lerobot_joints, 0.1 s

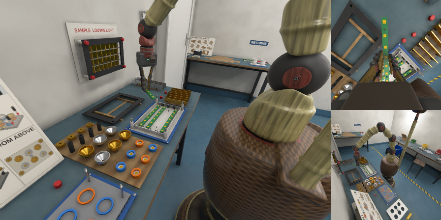R joints 8 14 33 89 0 43 26, 596 -74 112, 1 0 -100, -55 -83 0, 15. Torso joints 140. Base. Camera 149 530 412, 41 -76 -50, -86 -50 7
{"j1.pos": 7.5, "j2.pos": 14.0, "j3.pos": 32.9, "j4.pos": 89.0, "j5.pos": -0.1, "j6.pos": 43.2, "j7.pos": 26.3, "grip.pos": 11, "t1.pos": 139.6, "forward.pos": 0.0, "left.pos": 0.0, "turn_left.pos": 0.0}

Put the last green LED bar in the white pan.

{"j1.pos": 6.6, "j2.pos": 10.2, "j3.pos": 34.3, "j4.pos": 93.5, "j5.pos": 0.1, "j6.pos": 41.6, "j7.pos": 36.1, "grip.pos": 0, "t1.pos": 139.6, "forward.pos": 0.2, "left.pos": 0.0, "turn_left.pos": 0.0}
